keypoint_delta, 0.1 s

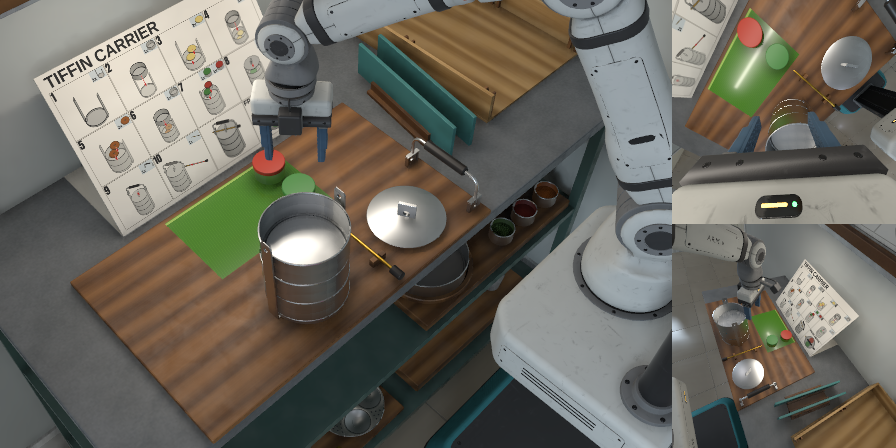R -62 877 828, 0 100 -1, 100 0 -5, 67. Base. Camera 1105, 0 79 62, 100 0 0

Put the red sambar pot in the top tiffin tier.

R487523532500501488499501518 B500500500
